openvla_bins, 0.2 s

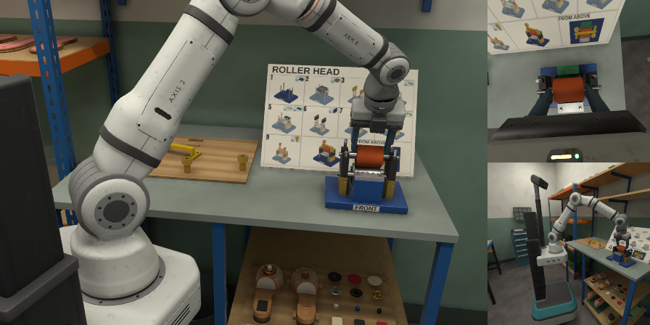R 299 -38 1071, 4 72 69, 99 7 -13, 66. Base. Camera 547, 1 -91 -41

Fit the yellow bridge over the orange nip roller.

128 123 126 128 128 128 173 128 128 128
